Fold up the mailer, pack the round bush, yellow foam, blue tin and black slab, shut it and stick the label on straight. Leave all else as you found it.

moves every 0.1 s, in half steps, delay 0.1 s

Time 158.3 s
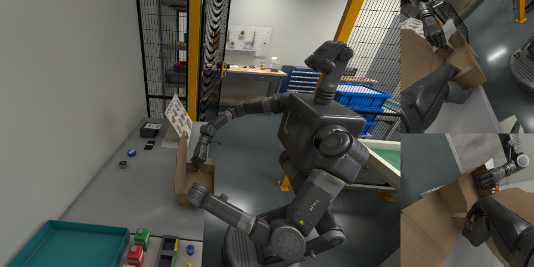C529 R500667452454589495511500401000t517537606i519550608m507545563r490543556l478542551e570606531 L507673391500600503494503400004t516459622i521441624m504440624r487439621l473437609e570633331

L502508500496498499500
L500510500494498501500
L500510500494498501500
L502510502494498501500
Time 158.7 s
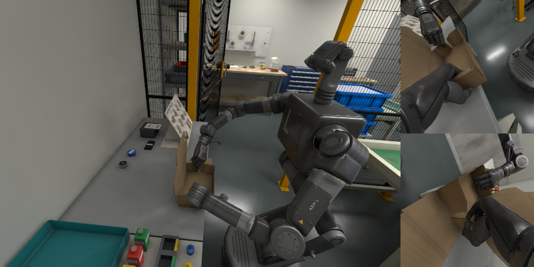C529 R500667452454589495511500401000t517537606i519550608m507545563r490543556l478542551e570606531 L507674391500600501494501400004t516459622i521441624m504440624r487439621l473438609e570633331

L502514502494498499500
L502518502494500499500
L502520500494500499500
Rt503515491i503486489 L502522500t506468482r501505499l500502500
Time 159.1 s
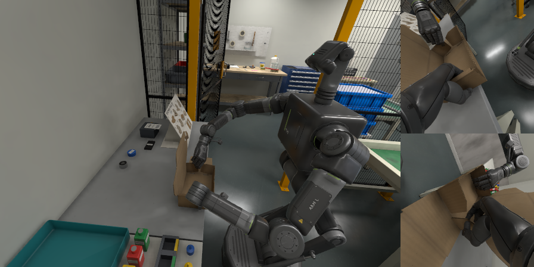C529 R500667452454589495511500401000t517537606i519550608m507545563r490543556l478542551e570606531 L507675391499600498494498400003t516459622i521442624m504440623r487440621l473438609e569632332

Lt505468482i499517493m500506498r501504499
hold
Ll500502499
hold
L502514500499498496500
L502502498503500492500
L500494498504500485500
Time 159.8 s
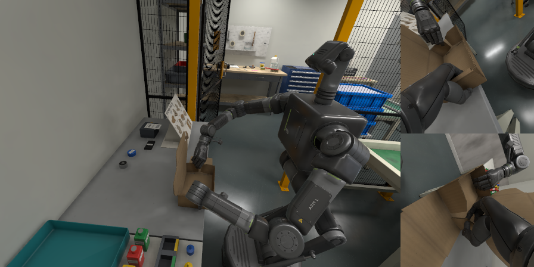C529 R500667452454589495511500401000t517537606i519550608m507545563r490543556l478542551e570606531 L507675391499600497494497400003t516459622i520442624m504440623r488439621l472439609e569632332

L498490498501500480500
L496488501499498476500
L496488501498498474500
L498490500498498472500
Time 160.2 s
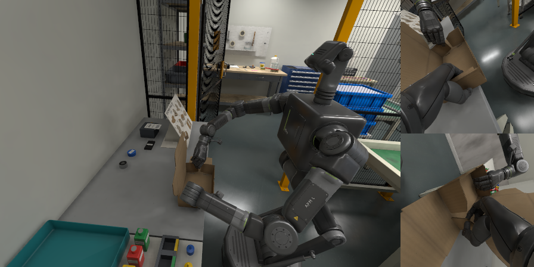C529 R500666452454589495511500401000t517537606i519550608m507545563r490543556l478542551e570606531 L507673391511599499493499400004t516459622i520441624m504440624r488439621l473439609e565631335

L498490500498498474500
L498494500499498478500
L500502500
L500510500
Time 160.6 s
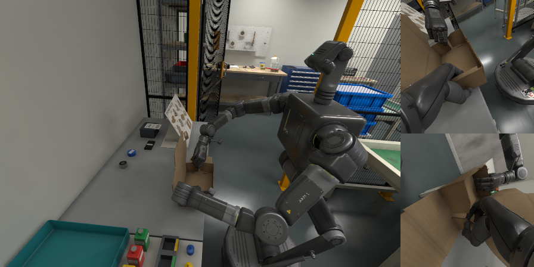C529 R500666452454589495511500401000t517537606i519550608m507545563r490543556l478542551e570606531 L506672391528596498494500400004t516459622i520441624m504440623r488440621l473439609e559627340

L502516500
R502500500 L502518500i500518492r500502500l499501500
L502520500497498496500
L502518498
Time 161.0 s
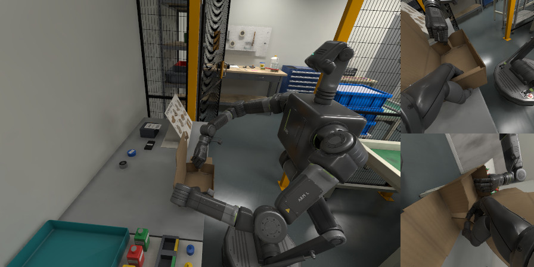C529 R500667452454589495511500401000t517537606i519550608m507545563r490543556l478542551e570606531 L506674391527596499493501400004t516460622i520442624m504441623r488440620l473439609e559628340

Lt505466480i499517492r500500501
hold
hold
L500500498501498492500
L499488496505498491500
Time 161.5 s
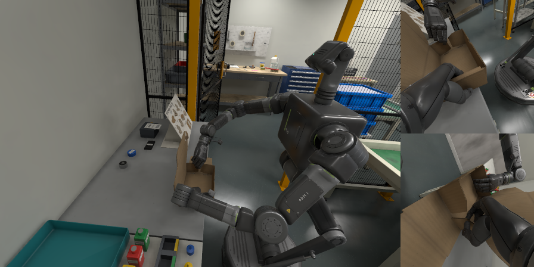C529 R500667452454589495511500401000t517537606i519550608m507545563r490543556l478542551e570606531 L506674391526597499493501400004t516460622i519442624m504441623r488440619l472440609e560628340

L499486496511496492500
L501488496517496493500
L501490496521498495500
L501492496521498495500t505467480m501506497r500502500l501502500
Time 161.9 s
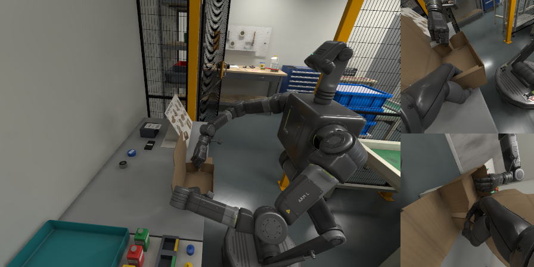C529 R499666451454589495511500401000t517537606i519550608m507545563r490543556l478542551e570606531 L506673391528596505493507400004t516459622i519442624m504440623r488439621l472439609e560628339

Rt503514492 L499498496
L498502498510496497500
L498508498r500502500
L498512500t504467480
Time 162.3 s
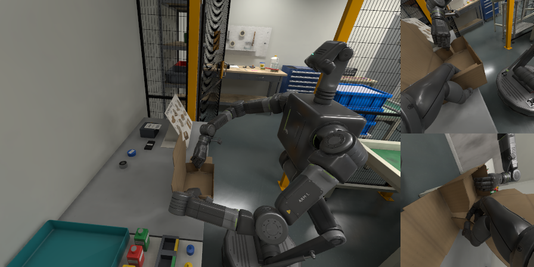C529 R499666451454588495511500401000t517537606i519550608m507545563r490543556l478542551e570606531 L507672390530595512491515401003t516460622i519442624m504441623r488440621l472439609e560628340

L498516498505492495500
L498518498r500502499
L498520498505492491500
L498524498505492489500t504467481r500504499
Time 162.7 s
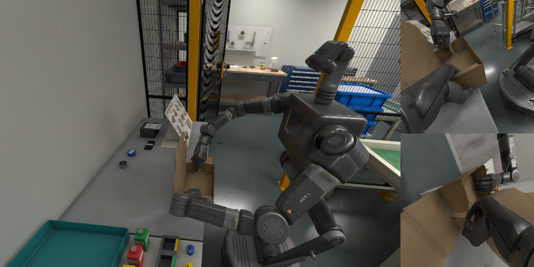C529 R500666451454588495511500401000t517537606i519550608m507545563r490543556l478542551e570606531 L507674390528595513490516402003t516460622i519442624m504441623r488441621l472440609e560629340

hold
hold
hold
hold
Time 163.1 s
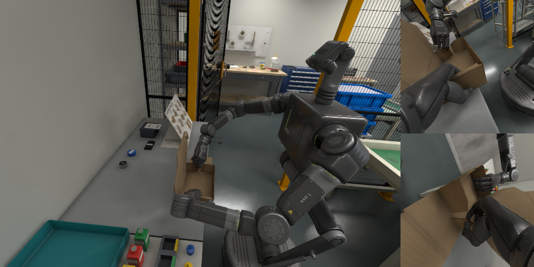C529 R500666451453588495511500401000t517537606i519550608m507545563r490543556l478542551e570606531 L507674390526596514490517402003t516460622i519442624m504441623r488442621l473440609e561629340

L496520499503494477500
L496522499504494473500
L494524499504494469500r500504499
L496528499503494467500
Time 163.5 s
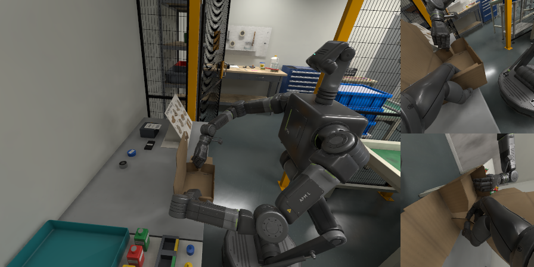C529 R500666451453588495511500401000t517537606i519550608m507545563r490543556l478542551e570606531 L506674390529594515488519403003t516460622i519442624m504442623r488442621l473440609e559628342

L496532499501494465500
L498534498501494464500
L500536498501492464500
L503536495
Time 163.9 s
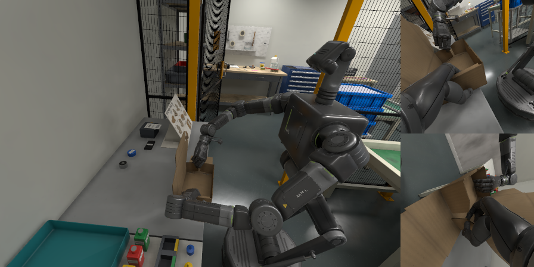C529 R500666452453588495511500401000t517537606i519550608m507545563r490543556l478542551e570606530 L505673391534593516487521403004t515461622i519443624m505442623r487443620l473440609e555625345

Lr501503499
R492504499 L494502499500498498500
R490504497 L492500499501498494500
hold
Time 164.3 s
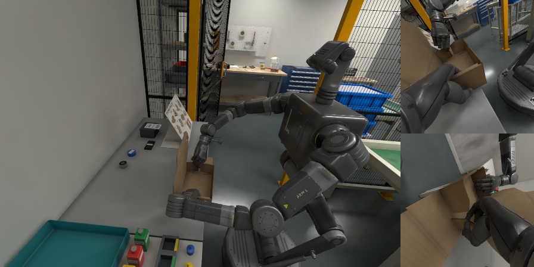C529 R499666452454589495511500401000t517537606i520550608m507545563r490543556l478542551e569606530 L504674390527595514484519403003t516459622i519441624m505441623r488442621l472440609e557627343

R504496499500500502500t504514493i503486489 Lt504468482m500506498
L506500501502494488500
R504500501 Ll501501500
R494502501
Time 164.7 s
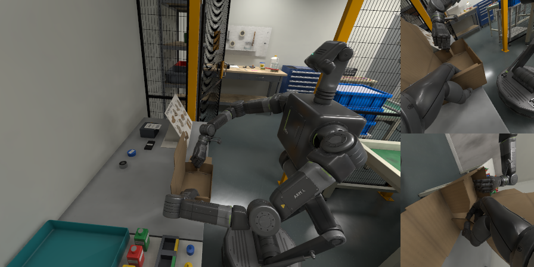C529 R499666452453588495511500401000t517536606i519550608m507545563r490543556l478542551e569606531 L504673390532594515485520403003t516460622i519442624m504442623r488443621l472440609e555626344

R488502500
hold
hold
hold
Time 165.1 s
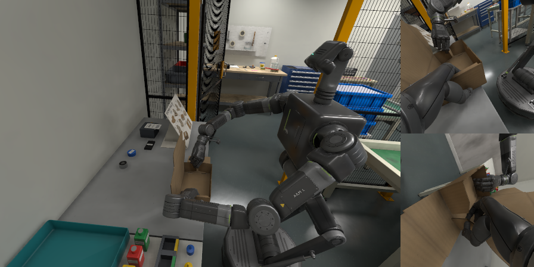C529 R497666452454588495511500401000t517536606i519550608m507545563r490543556l478542551e569606530 L504673391532593515486521403003t516460622i519441624m504442623r488443621l473440609e555625345

L503506495t502478489i501512495m500504498r500502499
Lt500495498i500503499m500501500r500501500
Lt500501500i500499500m500499500r500499500l500499500
Lt500501500i500499500m500498500r500498500l500498500
Lt500501500i500498500m500498500r500497500l500497500
L503506495501498496500t500501499i500497500m500497500r500497500l500497500
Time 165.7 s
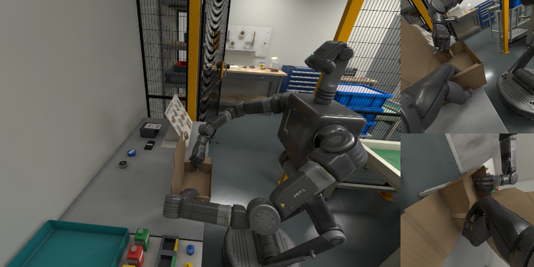C529 R497666452454588495511500401000t517536606i519550608m507545563r490543556l478542551e569606530 L504673391533593516487521403008t515463623i519440624m504440623r488441621l473439609e555625345

Lt500507500i500494500m500495501r500494500l500495500
Lt500509501i501495501r500494500l500494500
Li502497501l499493500
Lm500498501l499494500
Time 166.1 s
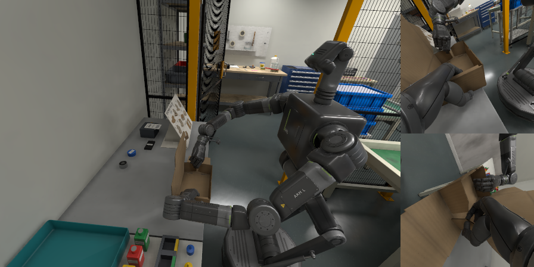C529 R497666452454588495511500401000t517536606i519550608m507545563r490543556l478542551e569606530 L504673391533593517487522403021t515470623i519434625m504435624r488435621l473433609e555625345

Lt500501501
Lr500499501
Ll499500500
Ll500501500
Ll500502500
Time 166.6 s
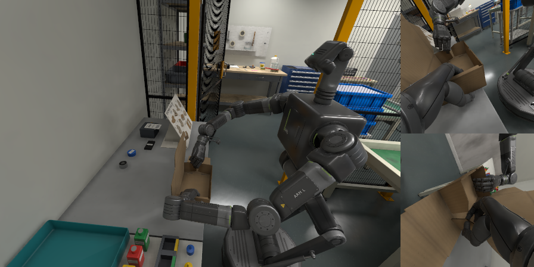C529 R497666452453588495511500401000t517536606i519550608m507545563r490543556l478542551e569606530 L504673391533593517487522403024t515473625i521434625m504434625r488433622l472429609e555625345

Ll500502500
Ll500502500
Lt500501500i500499500m500499500r500499500
L504498499495498505500t500504500i500496500m500496500r500496500l500497500
L503490504488494518500
L503482506486490526500l501496500
L503476508484490531500
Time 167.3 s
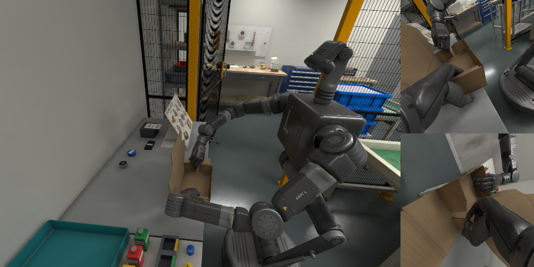C529 R497666452454588495511500401000t518536606i519550608m507545563r490543556l478542551e569606530 L503673391526596513488517402031t515476625i521430625m504430625r488429622l472427609e557627342

L503482506489492524500l501500500
Ll500501500
Ll499501500
hold
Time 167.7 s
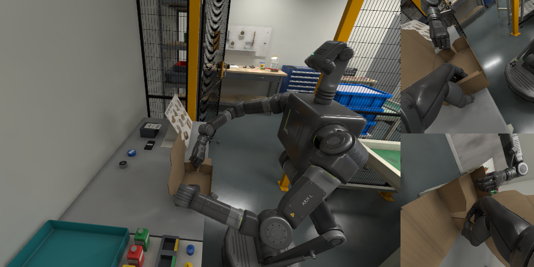C529 R497666452454588495511500401000t518536606i519550608m507545563r490543556l478542551e569606530 L503670392512599508491509401032t515476625i521430625m504430625r488429622l473427609e562630337

hold
L498476502495500509500t500504500i500496500m500496500r500497500l500497500
L494456503490498518500t500509500i500491500m500491500r500491500l500492500
L493438505487498520500
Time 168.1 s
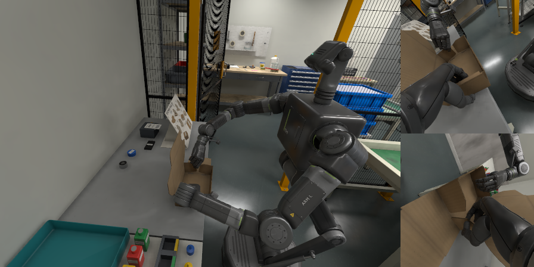C529 R497666452454588495511500401000t518536606i519550608m507545563r490543556l478542551e569606530 L502668392509599507491507401036t515478625i521428625m504428625r488427622l472425609e562629337

L496438501490498516500l500494500
L500442488503496508500m500498500l500498500
L506456469519494503500
L506474459530496500500
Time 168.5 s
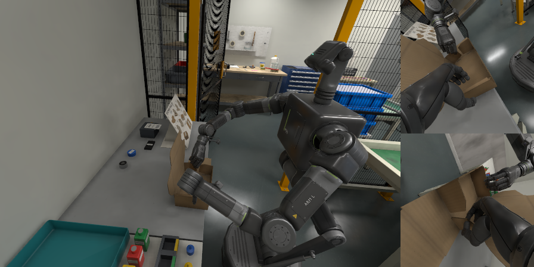C529 R497666452454588495511500401000t518536606i519550608m507545563r490543556l478542551e569606530 L501656390500600506493506400050t515485624i521421625m504421625r488420622l472418609e563627332

L504488461536500499500
L501502467538502497500
L498506474534504497500
L497506482522504499500
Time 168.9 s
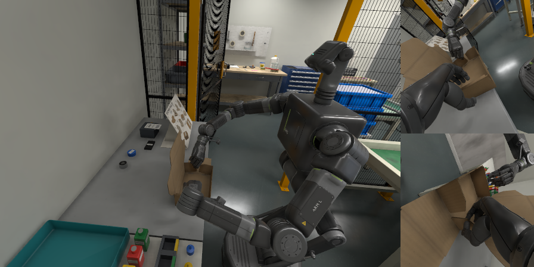C529 R497666451454588495511500401000t518536606i519550608m507545563r490543556l478542551e569606530 L501655384502595530493530405050t515485625i521421625m504421625r488420622l472418609e568629329

L499502494510502499500
hold
L502498502500500500500
hold
L502502502
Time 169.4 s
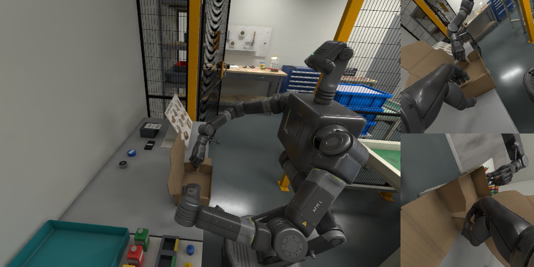C529 R497666452454588495511500401000t518536606i519550608m507545563r490543556l478542551e569606530 L501656383502594534492534406050t515485624i521421625m504421625r488420622l472418609e568630329

L502512502500502500500
L503520504
L502520502
L502518502
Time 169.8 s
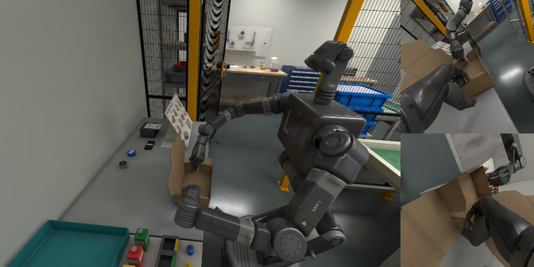C529 R497666451454588495511500401000t518536606i519550608m507545563r490543556l478542551e569606530 L501658384503594534491535407050t515485625i521421625m504421625r488420622l472418609e568630330

L504520499
L504526499
L504530499496500499500
L502532502m499502502
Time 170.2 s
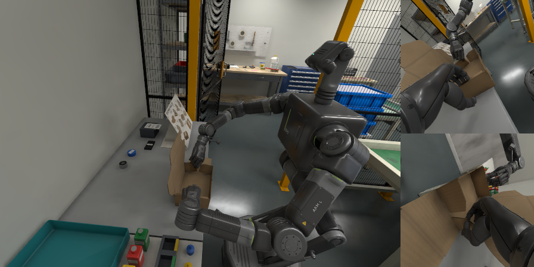C529 R497666451453588495511500401000t518536606i519550608m507545563r490543556l478542551e569606530 L501659384502593537491537407051t515485625i521420625m504418623r488420622l472418609e568631330

Lm499504503
Li500502500
Lm499505504
hold
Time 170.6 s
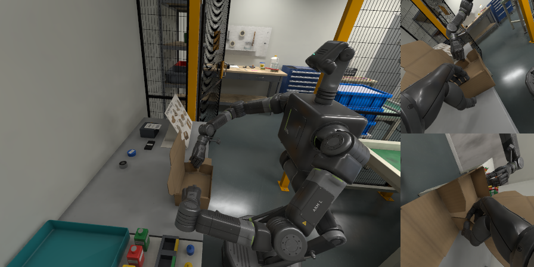C529 R498666451453588495511500401000t518536606i519550608m507545563r490543556l478542551e569606529 L501659384501593538490538408052t515486624i521420625m504418624r488420622l472418609e568631330

Li500502500m499505504
Li500502500m499506504
Li500502500
R498498500t502508496i502492494 Lt500506500i500496500m499499504r500494500l500494500
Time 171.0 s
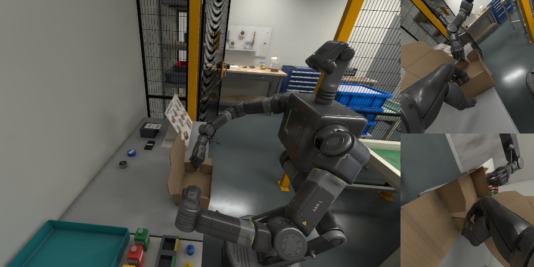C529 R498666451453588495511500401000t518536606i519550608m507545563r490543556l478542551e569606530 L501659384501592538490538408051t515486624i521421625m504419625r488420622l472418609e568631330

R498496500t500501500i500499500 Lt500512500i500488500m499492503r500489500l501492500
Rt500499500i500501500 Lt500516500i500482500m499483503r500484500l501489498
R498494502t500498500i500502501 Lt500514500i500485500m498479502r500487499l500491497
R498486502t500498499i500502500 L503512506m499484501l499492497
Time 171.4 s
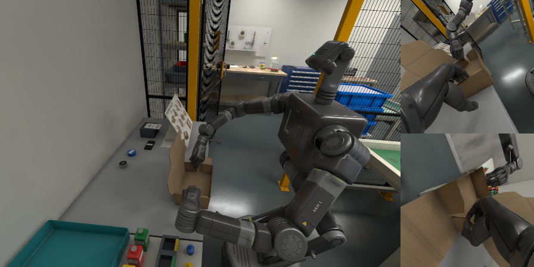C529 R497666451453588495511500401000t518535607i519552609m507545563r490543556l478542551e569606530 L501661383502593537491537408084t515501625i521402625m503403627r488404622l473406608e569631331

R500464502t500497500i500502500 L505480503i500498500m500491500
R500446500t500492501i499511499m500499504r500499502l500499501 L503454508492498499500r500499500
R502438500t499488501i498516499m500498507r500498506l501498505 L502438516490496499500i500502500m501501499
R504446501498506498500t498486501i497518499m500498507r500499505l500498504 L501446536486490500500m501506499
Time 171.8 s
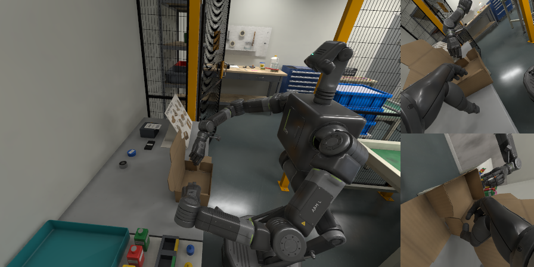C529 R497657452453588495511500401011t518526607i518562608m507544566r490542558l478541552e568603531 L501655385502594533492533406092t515505625i521401625m503395627r488401621l472402605e568630330

R507466505493520493500t497486505i498517500m500500506r500499503l501498504 L501462564478484499500m501506499
R511482506486530490500t497485512i498517508m500501505r500500502l500499504 L500474587472478500500m500504499
R511490508484536488500t499484515i499517517r500500502e517496518 L500480599470476500500
R511492508484536490500t502481511i499517515r500500502e517496518 L504490596470478500500m500501500
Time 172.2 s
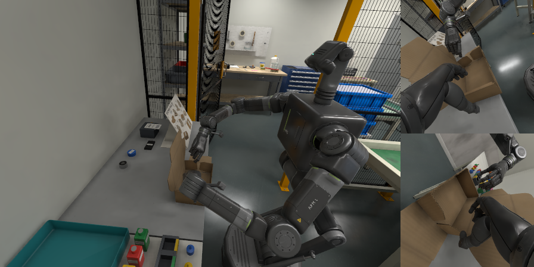C529 R498653452457590496497494400037t515510616i515582614m507544573r490541562l479539557e570601533 L501650396500598519503519402089t515505625i521402625m504401625r488401621l472402605e565629332

R511492506486536490500t503483505i500514508r500500502l501500502 L505502592469480498500
R511492506486536488500t501488501i500514500r500500502 L506528572475486498500
R511490506486536488500t498493499r500500502 L504566542486492498500
R511492506486538488500 L502596514
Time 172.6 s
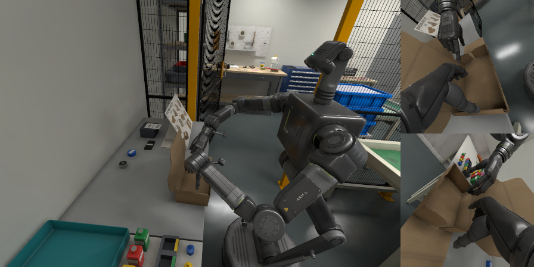C529 R500652454464593497469485406069t516490624i515604624m507544574r490541565l479539560e574601537 L501655413500600500515500401088t515505625i521402625m504401625r488401621l472402605e559629343

R513492506486538488500r500499501 L502606502
R513492506486536488500 L502588500
R511490506484536488500 L502566500
R511490508486538490500 L500546500
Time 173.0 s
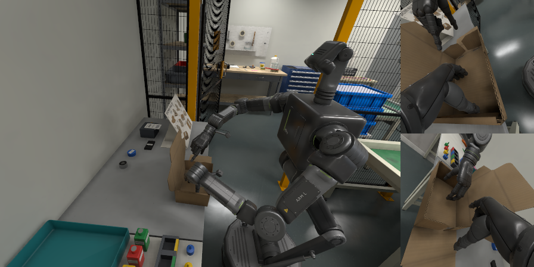C529 R503650455470595497449481416071t515488623i515605624m507544574r490540566l479539560e577604538 L501671413501600499515499401088t515505625i521402625m504402626r488401621l472402605e563633345

R511492508486538490500 L502536500
R511492506486536488500 L502530498
R509492507486536488500 L503528495
R507492507486536488500 Lm499497501
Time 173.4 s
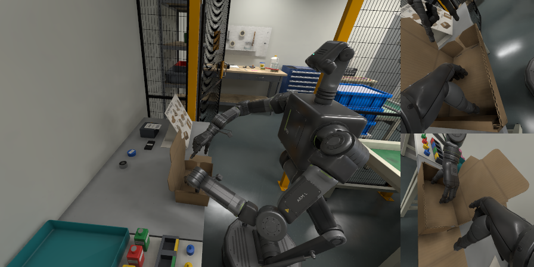C529 R505649457477597493426478436071t515488623i515605624m507544574r490540566l479539560e581608539 L501675414499600501515501401088t514506624i521402625m505404624r488401621l472402605e564635346

R507494507486536488500 Lm499496501
R505496505488530490500 Lt501498500
R500498502493518495500 Lt501497500m499495502
R498500500 Lm498494502
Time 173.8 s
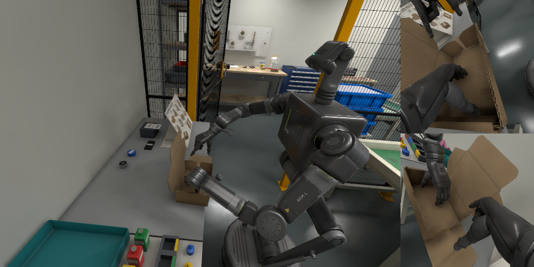C529 R507648459481598490414479453071t515488623i515605624m507544574r490540566l479539560e583611538 L501675414499600501515501401088t515506624i521402625m505404624r488401621l472402605e564635346

Lm498494502
Lt501497501m498493502
Lt501496501
Lm498493502
R498500498 Lm498492502
L503528495
